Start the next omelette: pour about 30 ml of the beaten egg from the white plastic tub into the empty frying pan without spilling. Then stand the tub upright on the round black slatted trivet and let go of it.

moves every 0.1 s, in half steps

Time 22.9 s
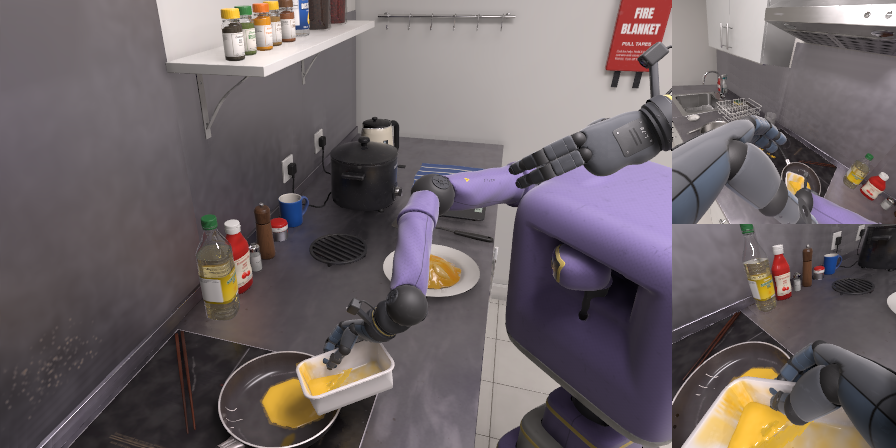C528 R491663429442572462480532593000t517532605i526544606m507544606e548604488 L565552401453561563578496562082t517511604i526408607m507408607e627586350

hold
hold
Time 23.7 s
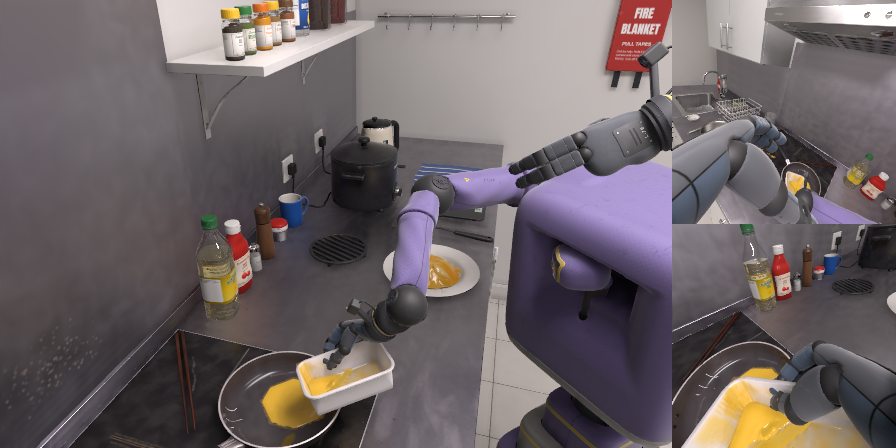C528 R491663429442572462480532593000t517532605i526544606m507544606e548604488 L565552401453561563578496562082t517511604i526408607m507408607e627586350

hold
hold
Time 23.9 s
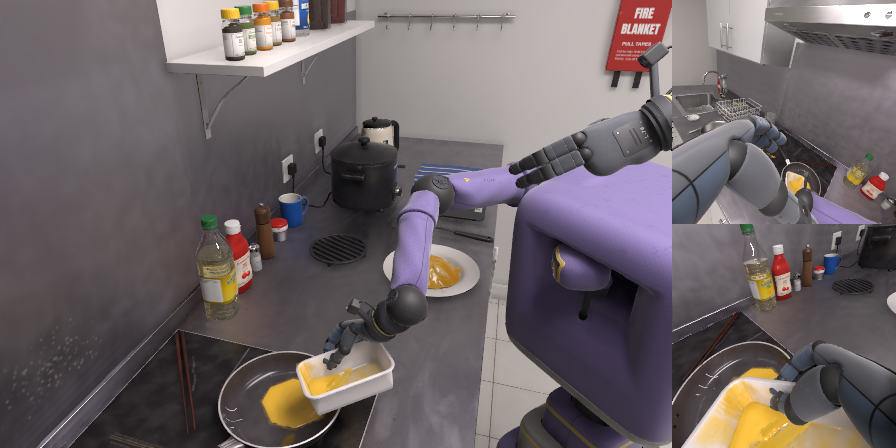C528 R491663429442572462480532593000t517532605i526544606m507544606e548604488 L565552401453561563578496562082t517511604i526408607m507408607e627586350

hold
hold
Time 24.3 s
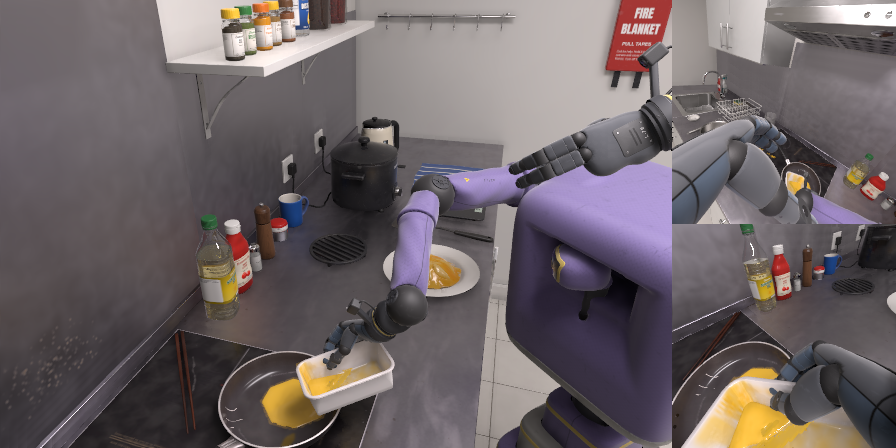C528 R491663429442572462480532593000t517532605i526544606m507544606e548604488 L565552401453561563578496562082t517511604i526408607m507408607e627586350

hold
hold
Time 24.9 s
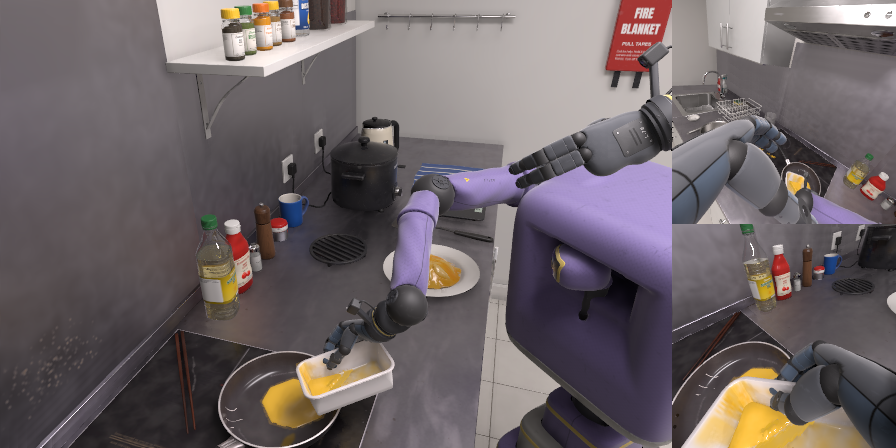C528 R491663429442572462480532593000t517532605i526544606m507544606e548604488 L565552401453561563578496562082t517511604i526408607m507408607e627586350

hold
hold
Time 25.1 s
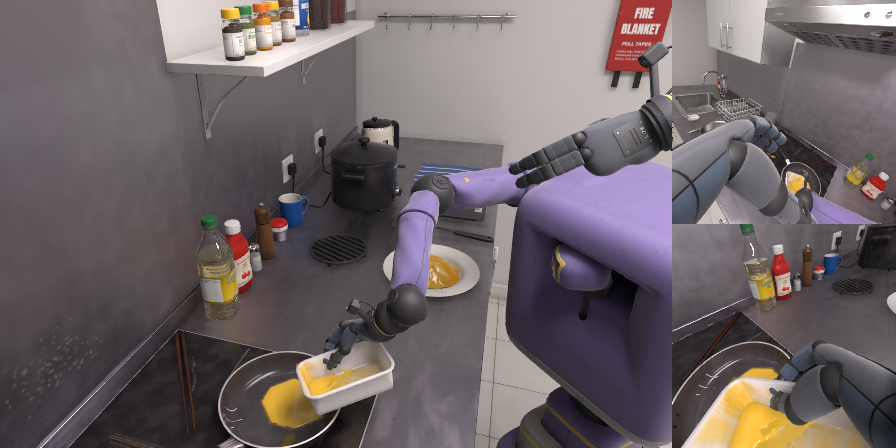C528 R491663429442572462480532593000t517532605i526544606m507544606e548604488 L565552401453561563578496562082t517511604i526408607m507408607e627586350

hold
hold
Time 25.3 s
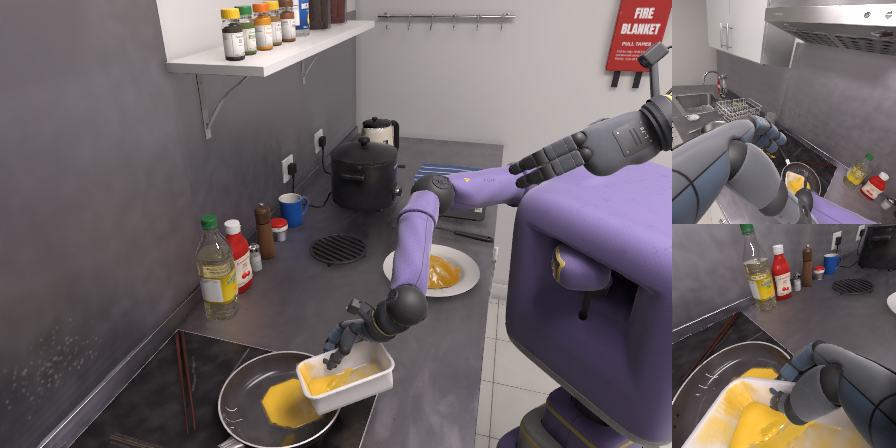C528 R491663429442572462480532593000t517532605i526544606m507544606e548604488 L565552401453561563578496562082t517511604i526408607m507408607e627586350

hold
hold
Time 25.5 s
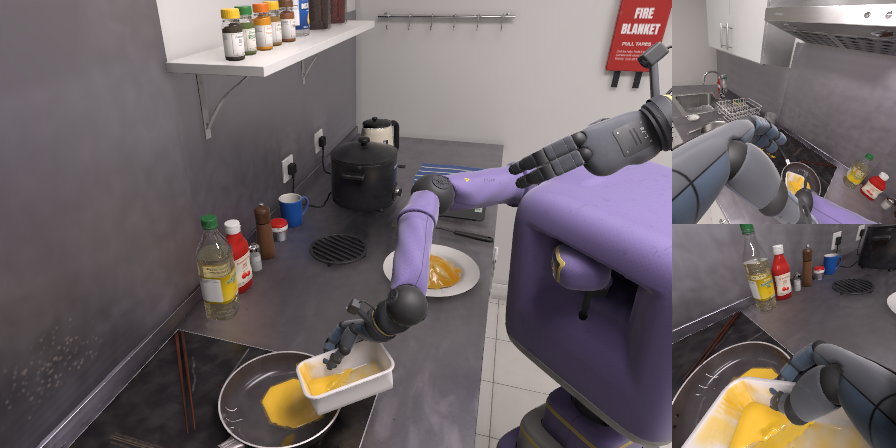C528 R491663429442572462480532593000t517532605i526544606m507544606e548604488 L565552401453561563578496562082t517511604i526408607m507408607e627586350

hold
hold
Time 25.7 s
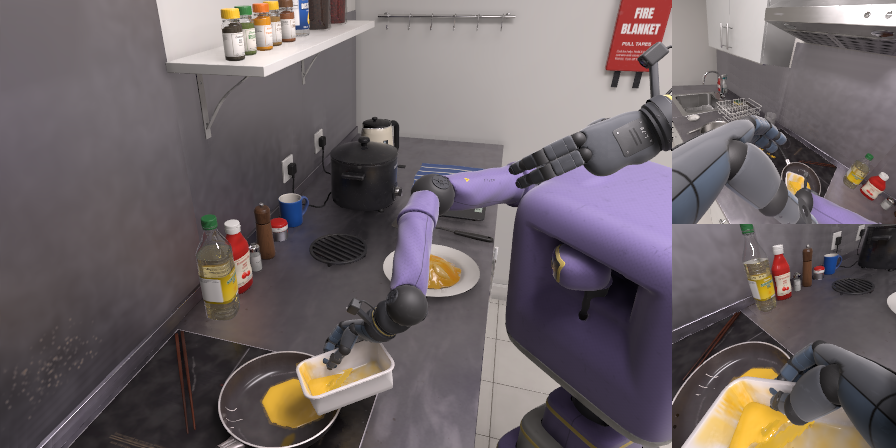C528 R491663429442572462480532593000t517532605i526544606m507544606e548604488 L565552401453561563578496562082t517511604i526408607m507408607e627586350

hold
hold
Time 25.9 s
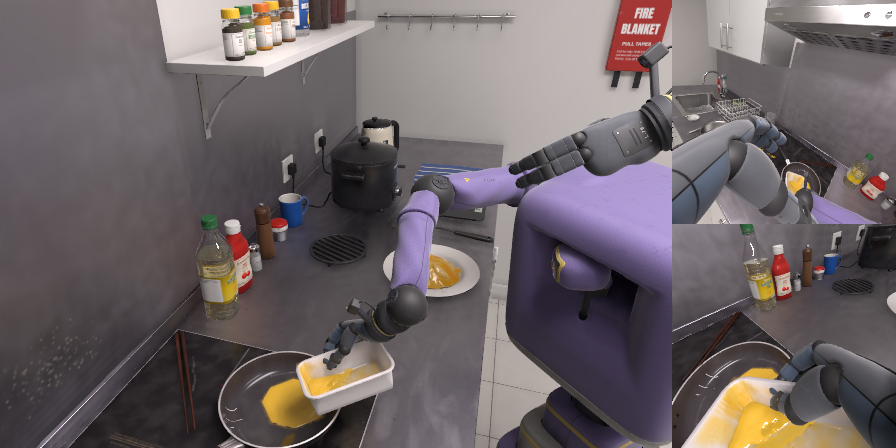C528 R491663429442572462480532593000t517532605i526544606m507544606e548604488 L565552401453561563578496562082t517511604i526408607m507408607e627586350

hold
hold
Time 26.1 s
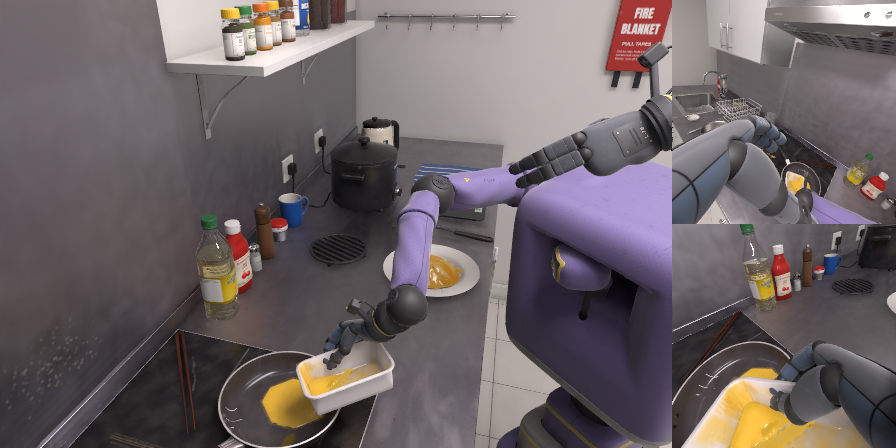C528 R491663429442572462480532593000t517532605i526544606m507544606e548604488 L565552401453561563578496562082t517511604i526408607m507408607e627586350

hold
R504496511500502500500
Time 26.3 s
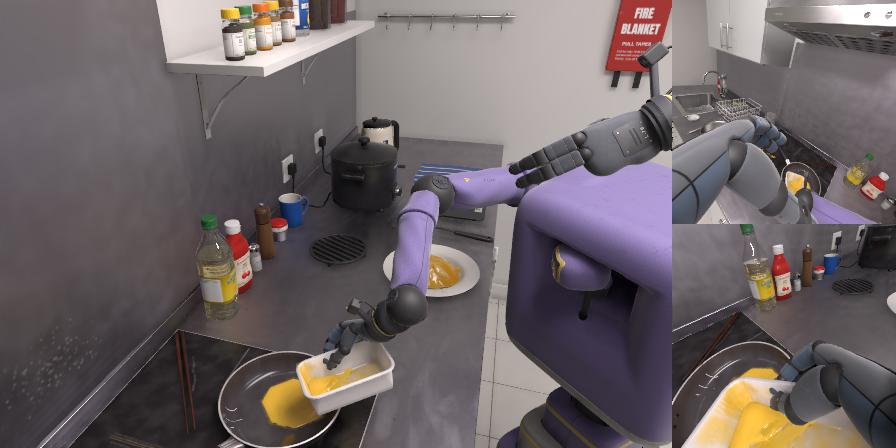C528 R491663429442572462480532593000t517532605i526544606m507544606e548604488 L565552401453561563578496562082t517511604i526408607m507408607e627586350

R505494522500504500500
R504492539500506500500
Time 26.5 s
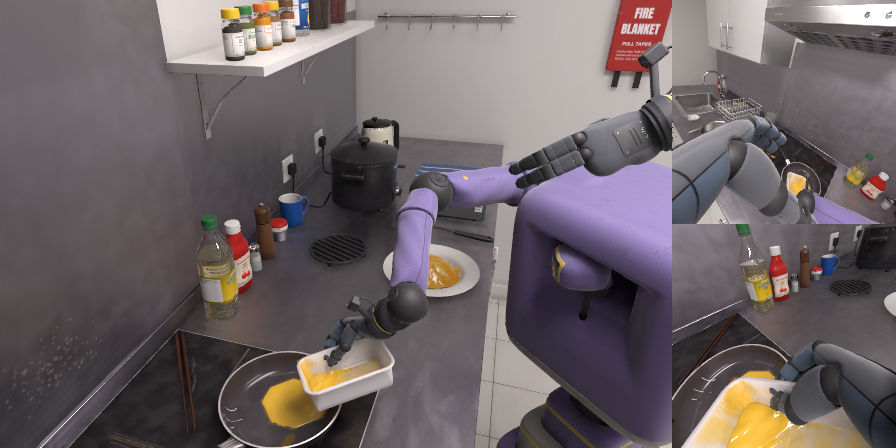C528 R491662431442572463481532593000t517532605i526544606m507544606e547603490 L565552401453561563578496562082t517511604i526408607m507408607e627586350

R505490553501510502500
R508488573503514501500
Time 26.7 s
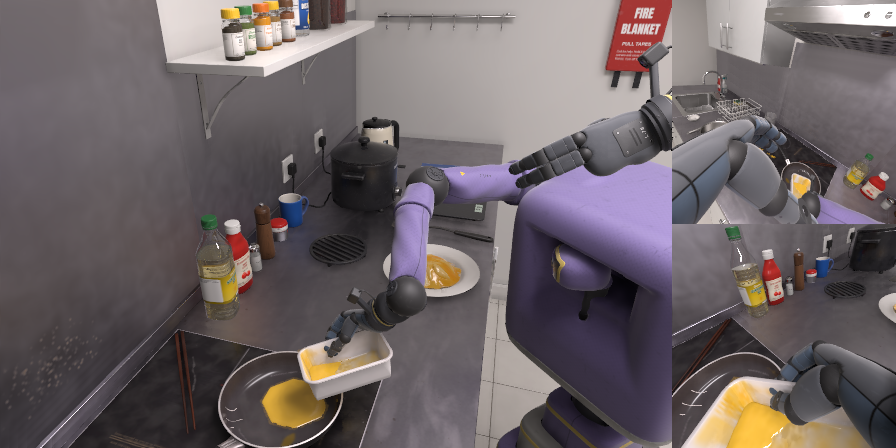C528 R492662438439572466485532594000t517532605i526544606m507544606e546602494 L565552401453561563578496562082t517511604i526408607m507408607e627586350

R510484587503516501500
R510484600503518503500
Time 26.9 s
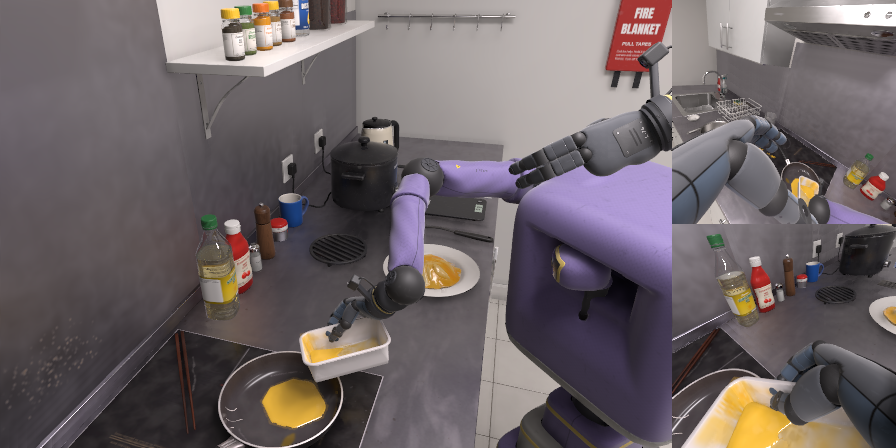C528 R492660445438572470490531595000t517532605i526544606m507544606e544599501 L565552401453561564578496562082t517511604i526408607m507408607e627586350

R510482604505520503500
R510484604504520501500e494480565
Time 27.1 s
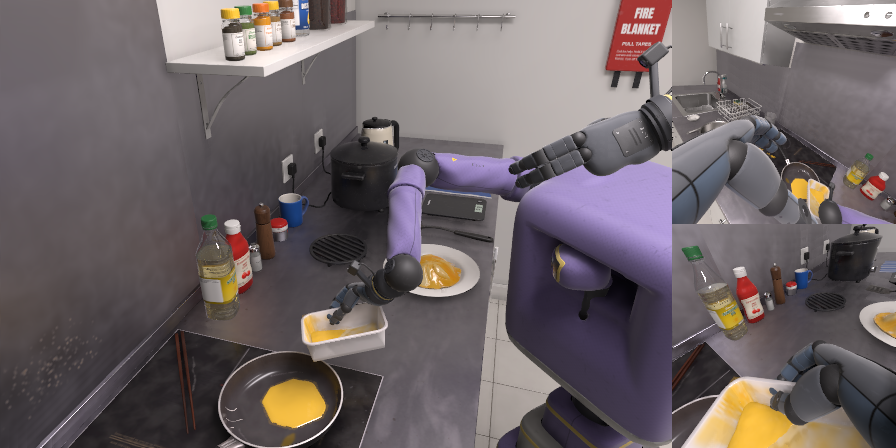C528 R493658459434572477498529596000t517532605i526544606m507544606e543597509 L565552401453561563578496562082t517511604i526408607m507408607e627586350

R511486604504520501500e501480565
R512486606505520503500
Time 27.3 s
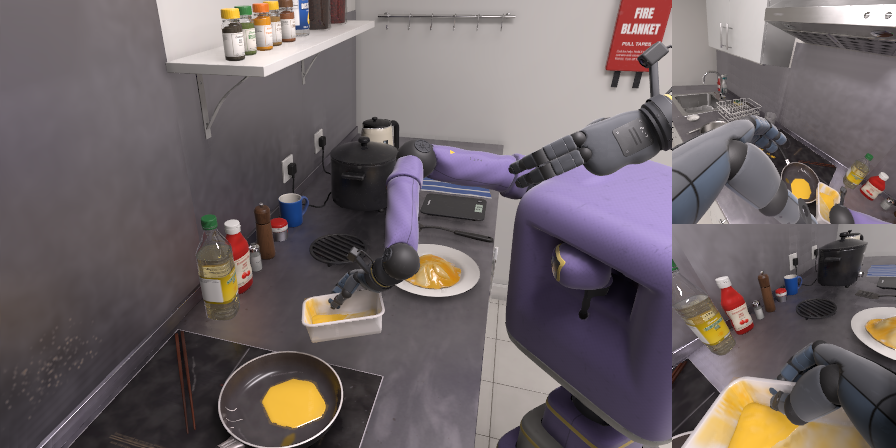C528 R494657471433572483504527596000t517532605i526544606m507544606e543594517 L565552401453561563578496562082t517511604i526408607m507408607e627586349

R512490606505522503500
R510490604503522503500
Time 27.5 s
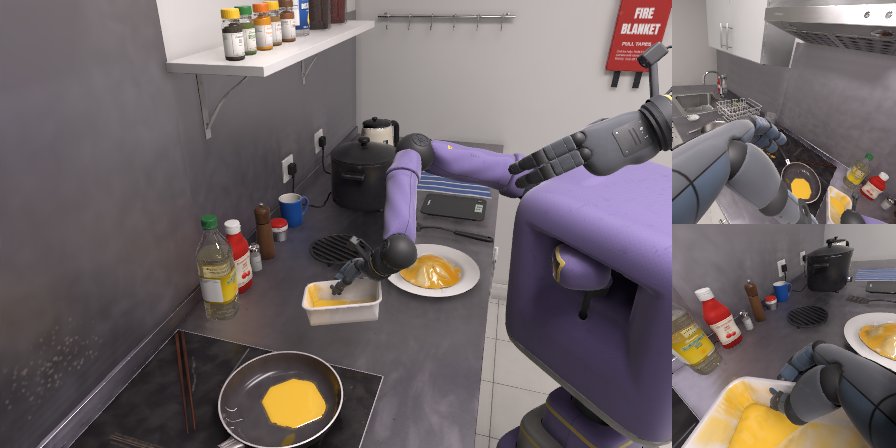C528 R495656482431571489512526596000t517532605i526544606m507544606e543593525 L564552401453561563578496562082t517511604i526408607m507408607e627586350

R510494606503520503500
R510496606504520501500
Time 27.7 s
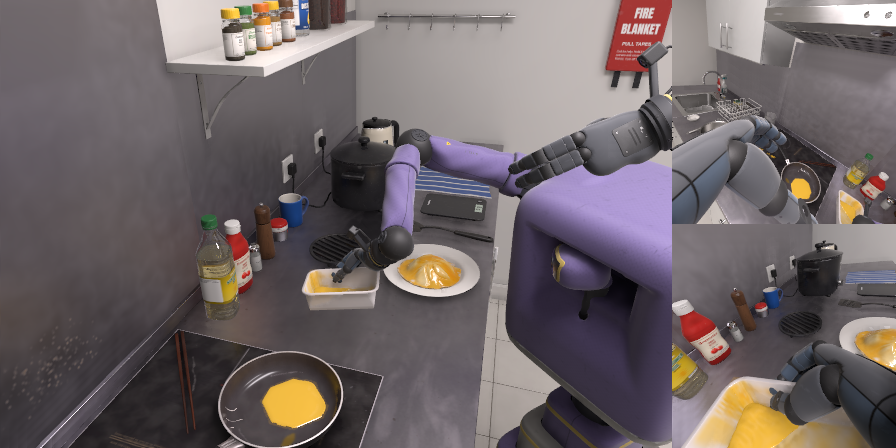C528 R496656494429571495518525595000t517532605i526544606m507544606e545593533 L564552401453561563578496562082t517511604i526408607m507408607e627586350

R510496606504520501500
R510496604505520503500
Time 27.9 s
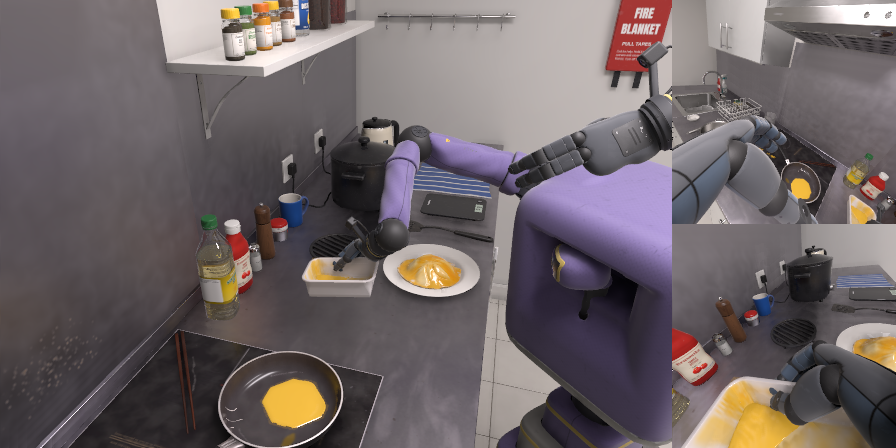C528 R497656505429571502525523594000t517532605i526544606m507544606e546594541 L564552401453561563578496562082t517511604i526408607m507408607e627586350

R511496604505520503500m500485491
R511496604505520503500e527502561
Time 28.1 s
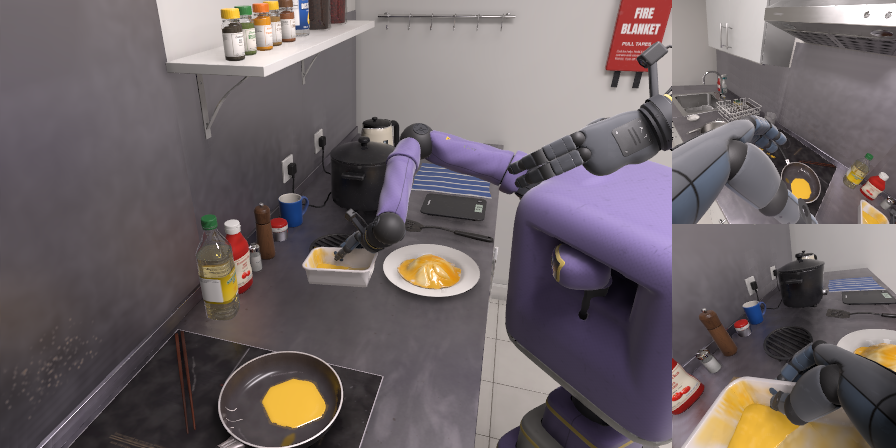C528 R497656514429570507530522593000t517532605i526544606m507544606e549595549 L564552401453561563578496562082t517511604i526408607m507408607e627586350

R511498602503520503500e527518563
R509496602503522503500e531530568
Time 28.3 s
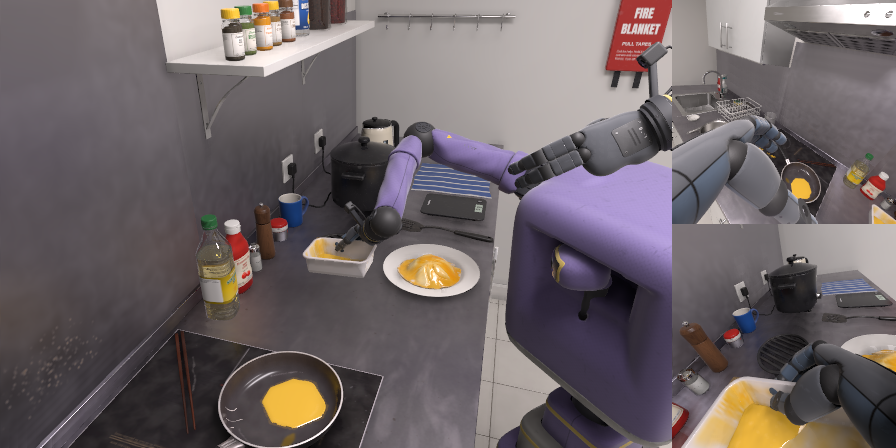C528 R498656525429569512537522590000t517532605i526544606m507544606e552596556 L564552401453561563578496562082t517511604i526408607m507408607e626586350

R510496606505522503500
R511498604505520503500e537532559
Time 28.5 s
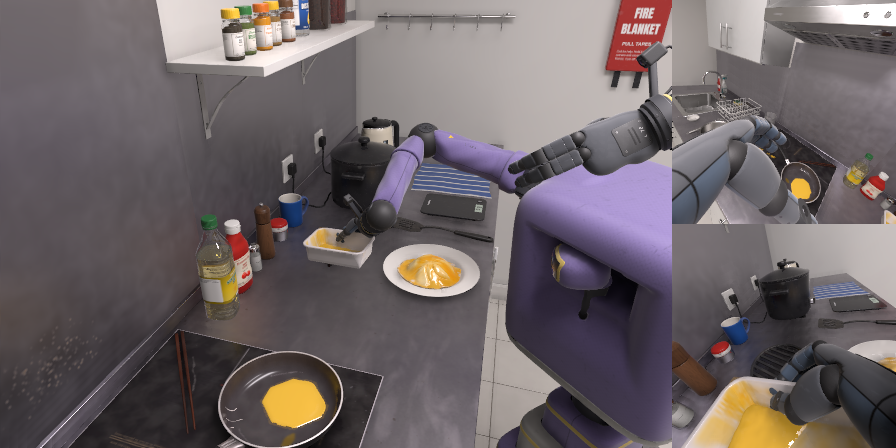C528 R499656540430568521545520587000t517532605i526544606m507544606e556599564 L564552401453561563578496562082t517511604i526408607m507408607e627586350

R511496602505520503500e538538557
R510496604505520503500
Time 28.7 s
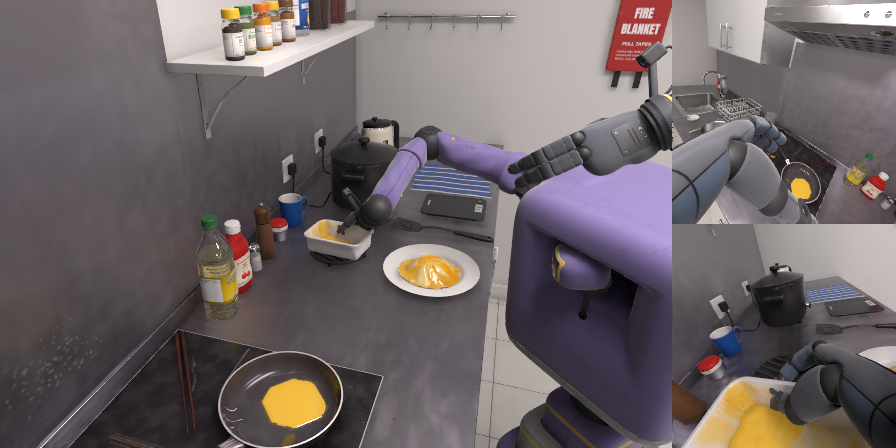C528 R500656548431568526550519584000t517532605i526544606m507544606e561603570 L564552401453561563578496562082t517511604i526408607m507408607e627586350

R510496604505520503500
R511498604505520503500
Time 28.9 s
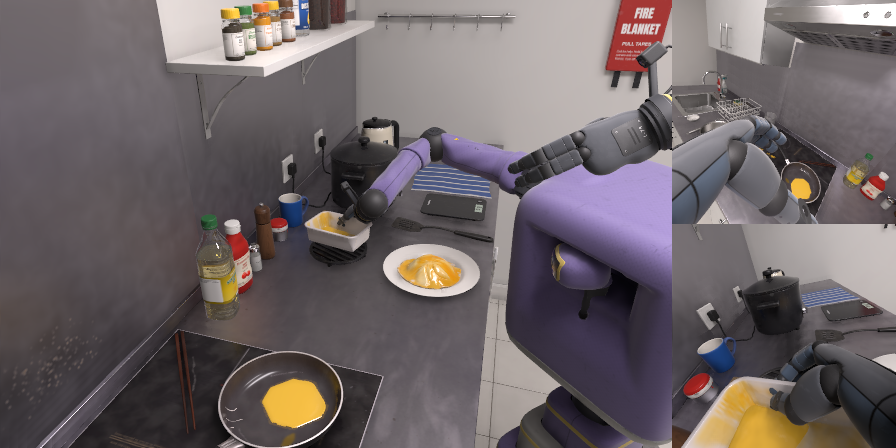C528 R500656560433567532556518581000t517532605i526544606m507544606e565606576 L564552401453561563578496562082t517511604i526408607m507408607e627586350

R511498602506520504500
R510502598504520505500
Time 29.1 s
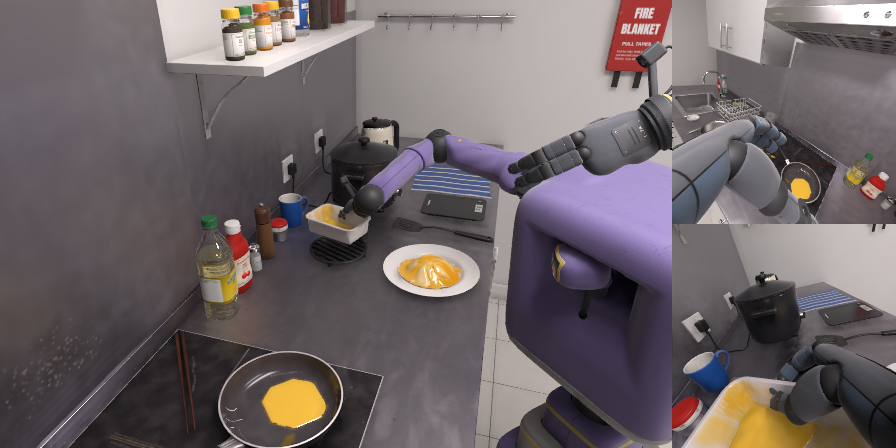C528 R501657574435565539563518575000t517532605i526544606m507544606e570609580 L564552401453561563578496562082t517511604i526408607m507408607e627586350

R510512592503518503500
R507536565503512501500
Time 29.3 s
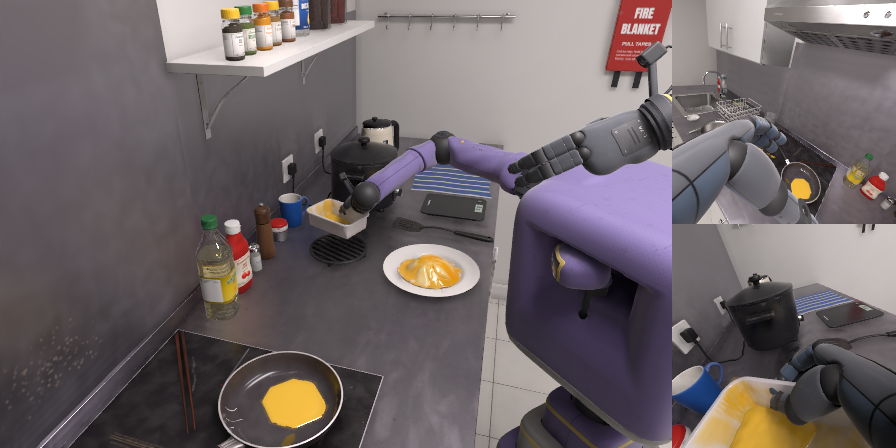C528 R502658581437564543567518572000t517532605i526544606m507544606e573611583 L564552401453561563578496562082t517511604i526408607m507408607e627586350

R506558536503506501500
R504568513e485512488
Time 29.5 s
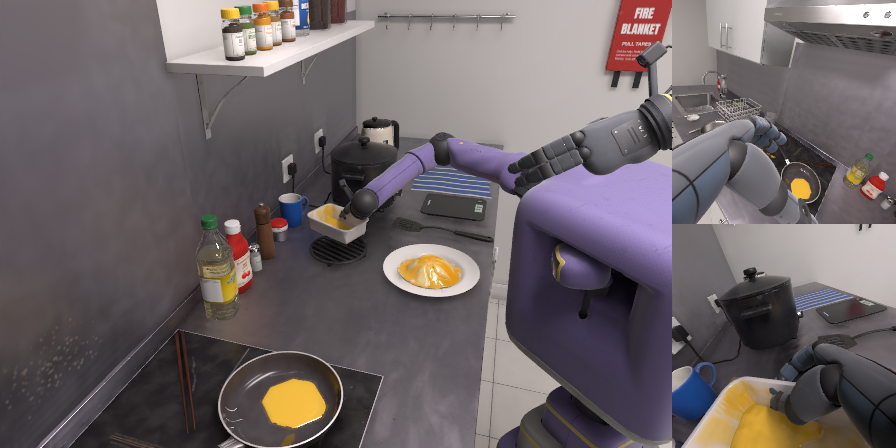C528 R502667587438564546569517570000t517532605i526544606m507544606e573612583 L564552401453561563578496562082t517511604i526408607m507408607e627586350

R504564501e482514483
R503554497
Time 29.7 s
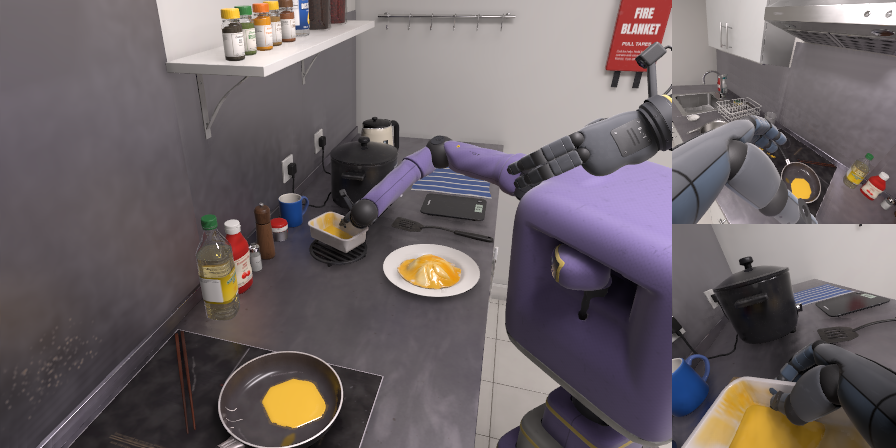C528 R502673586438563546569517570000t517532605i526544606m507544606e571614581 L564552401453561563578496562082t517511604i526408607m507408607e626587350

R504544499
R504530499
